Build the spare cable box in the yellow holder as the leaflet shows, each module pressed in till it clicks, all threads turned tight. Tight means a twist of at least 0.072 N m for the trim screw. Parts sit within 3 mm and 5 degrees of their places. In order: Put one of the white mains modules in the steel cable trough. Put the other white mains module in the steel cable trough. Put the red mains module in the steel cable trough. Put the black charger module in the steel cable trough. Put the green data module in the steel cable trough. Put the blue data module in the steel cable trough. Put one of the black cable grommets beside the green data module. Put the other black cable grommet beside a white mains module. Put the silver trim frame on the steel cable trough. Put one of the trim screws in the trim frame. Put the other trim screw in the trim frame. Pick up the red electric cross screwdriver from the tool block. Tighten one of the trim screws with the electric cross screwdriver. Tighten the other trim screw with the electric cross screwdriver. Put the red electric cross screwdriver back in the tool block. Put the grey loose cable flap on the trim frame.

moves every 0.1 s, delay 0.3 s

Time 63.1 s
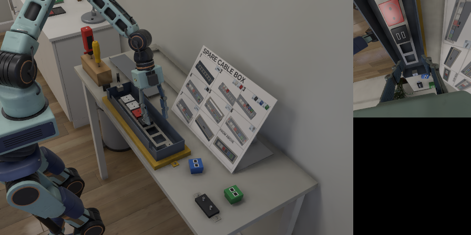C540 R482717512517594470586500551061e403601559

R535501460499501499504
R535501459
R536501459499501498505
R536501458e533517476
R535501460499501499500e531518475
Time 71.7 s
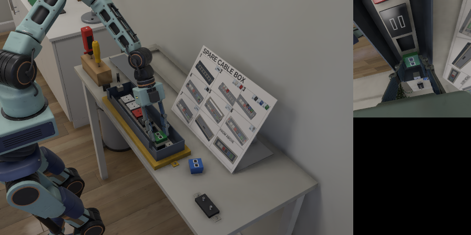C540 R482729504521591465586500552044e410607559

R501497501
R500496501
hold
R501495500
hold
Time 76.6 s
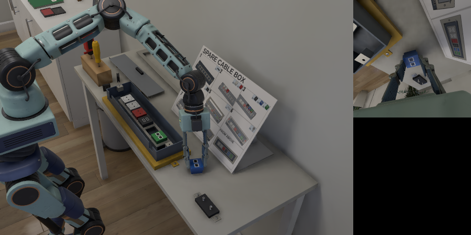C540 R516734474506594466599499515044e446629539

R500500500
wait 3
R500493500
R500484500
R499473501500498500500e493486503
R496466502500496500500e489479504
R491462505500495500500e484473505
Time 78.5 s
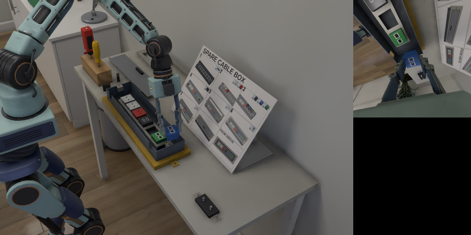C540 R492713496514594468592499539044e418604552

R477517529501494501500e479502510
R487520517e493504507
R495519507500498500500
R499512501500499500500
hold
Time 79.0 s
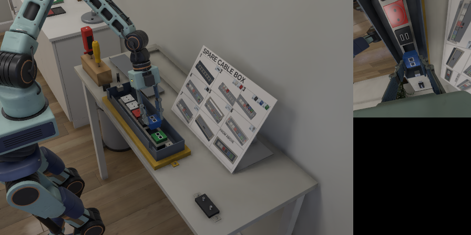C540 R476719515518594470586500551044e398600560

hold
hold
hold
hold
hold
R500503500
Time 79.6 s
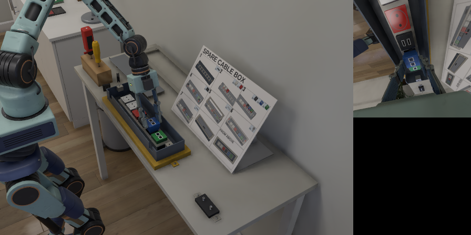C540 R475723516518594471585500552044e399602561

R500506499
R500508499500501499500
R500509500
R500510500
R500509500
R500506500
hold
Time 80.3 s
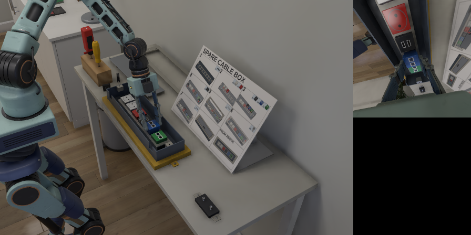C540 R475726515519594470586499551044e401603562

hold
hold
R500503500
R500507500
R500509500
R500513500
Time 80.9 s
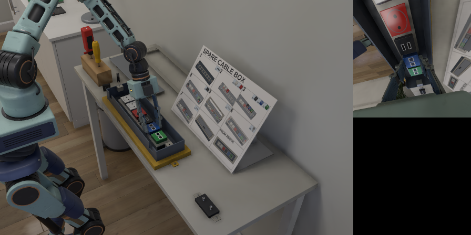C540 R475729515519594471586499551044e402605562

hold
R500511501
R500504500
R500498500
R500496500
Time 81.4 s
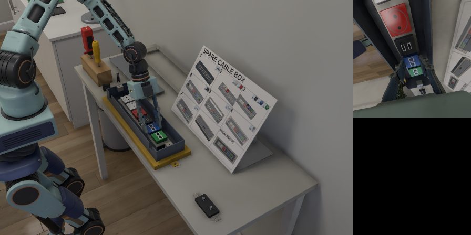C540 R475730515519593470586499551044e403605562

hold
hold
R500498500500500501514
R500499500
hold
R500501501
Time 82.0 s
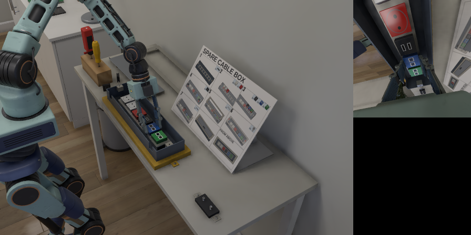C540 R475730515519594470586499551044e402605562

hold
hold
hold
hold
R500490500
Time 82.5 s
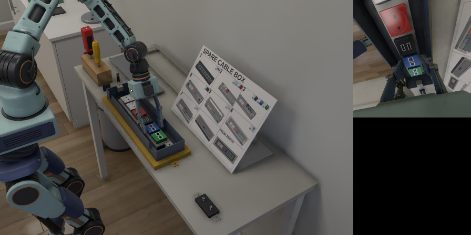C540 R475729515518594470586500551058e403605562

R499479501500499500500
R494474506500496500500
R489476514500492500497
R482481526500487500500
R475487535500484501491
R472492540500482501500e460486495
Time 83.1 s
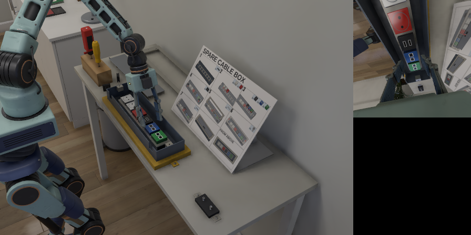C540 R474721517520594471584499555058e398601561

R473496540501482501492e464489494
R473499538501482501500e470490492
R474500537500481501491
R475500537500481501500
R476500535501482501491
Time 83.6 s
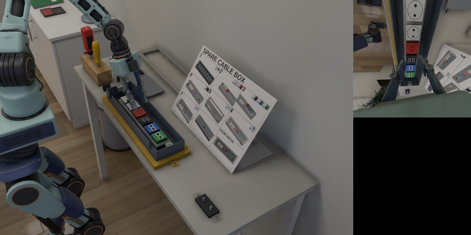C540 R460715537527594479563499578041e378592557

R475500534501482502500
R475500535500482502494
R475500536500482501500
R475501537501481501500
R475501536501482501500
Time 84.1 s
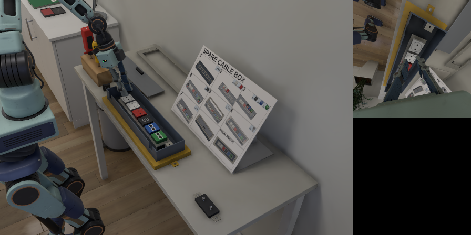C540 R446715556531595490532500595025e365587552

R474501538500482501500
R473503538500482501500
R472506539501482502500
R474512537501483502500
R477517532500485501500
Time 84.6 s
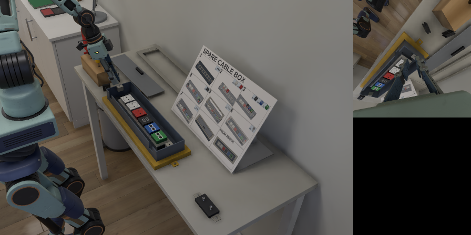C540 R432715576531595500498501600022e357585548

R485519522500489500500
R493517510501493501500
R499510503501497501500
R500503500
hold
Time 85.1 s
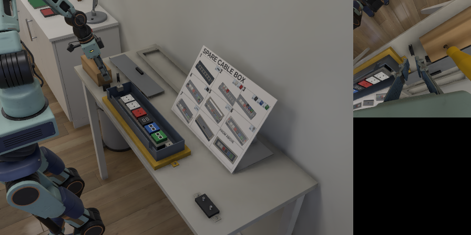C540 R420724593529595508471501596022e356588552

hold
hold
hold
R498506500500499500500
R496512499500498500500
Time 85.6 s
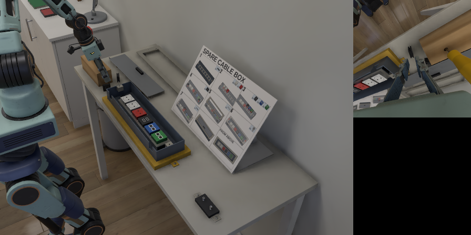C540 R420725593528596509470500595022e358589553

R497516499
R499517500
R500516501
R500513500
R500508500
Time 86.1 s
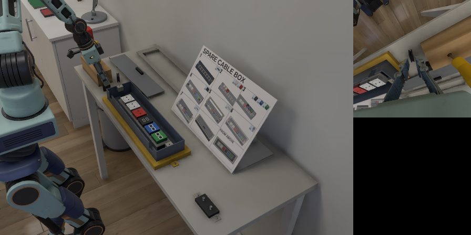C540 R419731592528596509468500595022e360590555

hold
hold
R500499500500500500478
hold
hold
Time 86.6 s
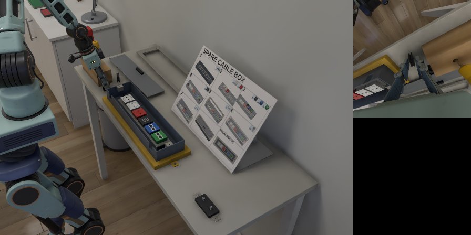C540 R419735593528596509468500595022e363593559

hold
hold
hold
hold
hold
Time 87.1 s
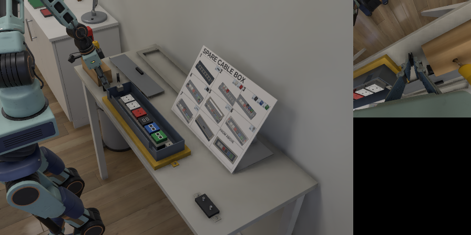C540 R419735593528596509468500595011e363593558

R500493500
R500485499e488494492
R501475497500503500500e481491487
R502468494500507500500e479489483
R506466485499510500500e482486481
R511468475499512500500e487486480
R517476463499514500500
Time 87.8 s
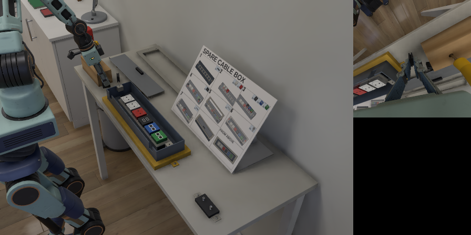C540 R419729592528596509470500595011e359590555

R520485456499515499500
R522492453499516499500
R523496453499516500500
R525497452499517500500
R525497453499517500500
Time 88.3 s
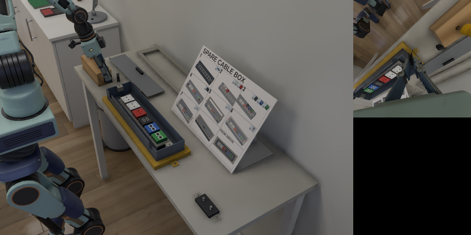C540 R426714577529596503493500600011e355582544

R524497454499517499500
R524498455499518499500
R526497454500518500500
R526498453500518500500e523502506
R526498454499518500500e523505508
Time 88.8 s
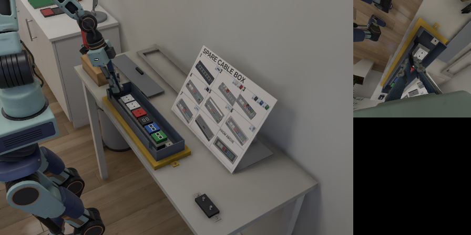C540 R439712551528596493523500597011e363579542

R526498455499518499500e526505507
R526498455499517499500
R526498454499516500500
R526498456499515500500
R527498454499516499500
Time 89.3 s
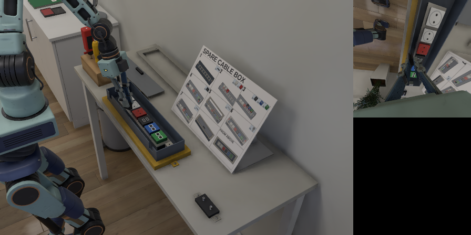C540 R454711526524596484555500584011e377580544

R527499454500515499500
R525501457500513499500
R522505461499511500500
R518509469499509499500
R511512482500506499500
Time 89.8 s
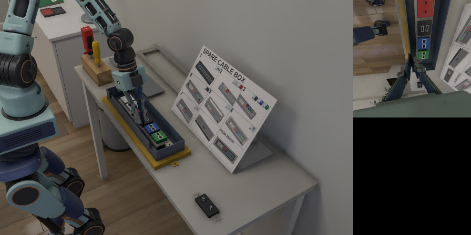C540 R468710501518596478577500564011e397583543

R505513492
R501508498
hold
hold
hold
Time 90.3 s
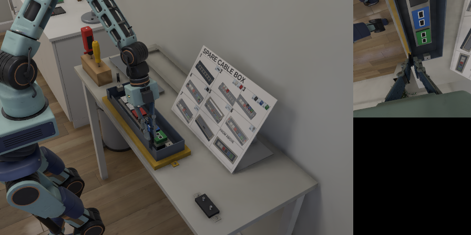C540 R476715487515596475585500552011e412589540

hold
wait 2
R501502499499501500500
R501503498
R501503499
R501503500
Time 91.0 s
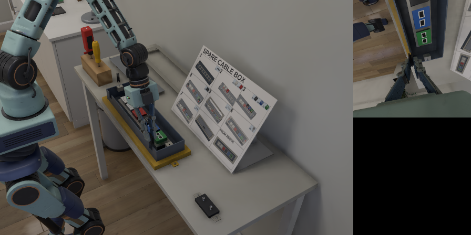C540 R476716487515596475585500552011e412588540

R500506500
R500509500
R500510500
R500509500
R500506500
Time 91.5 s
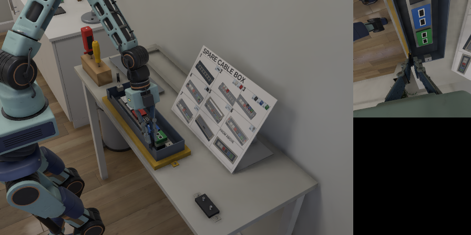C540 R476718487515595474586501552011e414590541

hold
hold
hold
R500505500
R500510500e506506502
R500512500
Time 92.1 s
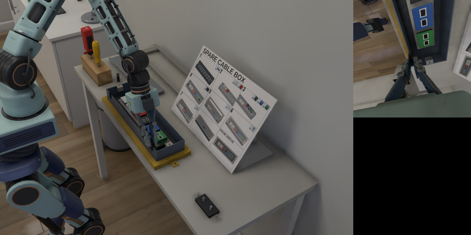C540 R476722487515595474586500552011e417591540

R500510500
R500506500
hold
hold
R500501500500500500515
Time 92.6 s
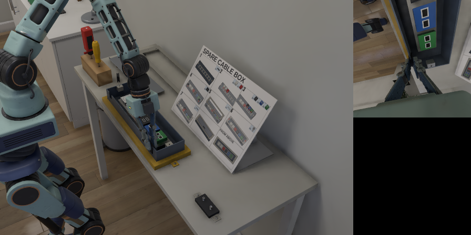C540 R476726487515595474586500552011e420594540

R500500500
hold
R500499500
hold
hold
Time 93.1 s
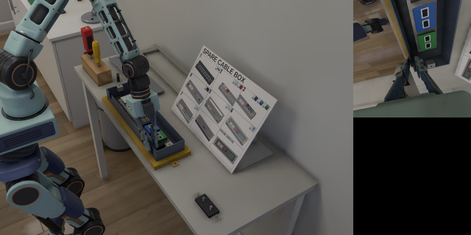C540 R476726487515595474586500552024e420594540

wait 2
R500489500
R499479501
R496477510502501501500
R493481520504503503500
R488487533506503504500
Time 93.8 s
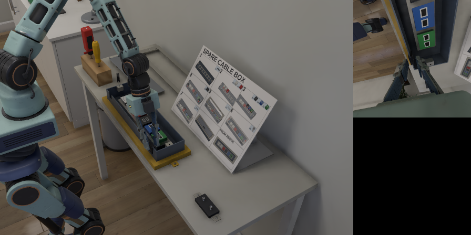C540 R477723487515595474586500552026e418593540

R484492544507503505500
R481496550509504505500
R481499553510505505497
R481501552511505506500e487497503
R482501552512505506496
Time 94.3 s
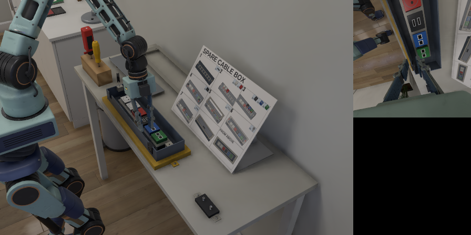C540 R470715503508598483588500548026e407588544

R482501552512505505500
R481501553513505505500
R480501553513505505500
R481501552513506505500e497496497
R481501553514506505500e498498499
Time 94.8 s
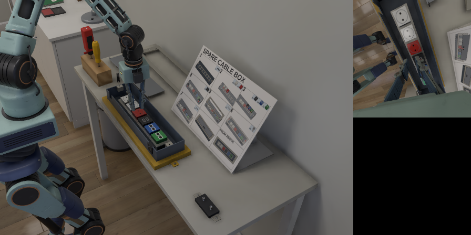C540 R460715532498600504592500539022e399585544

R481501553514505505497
R482500553514505504500
R482500552513505503500
R481500552513505503500
R482500553513505503500e498503505
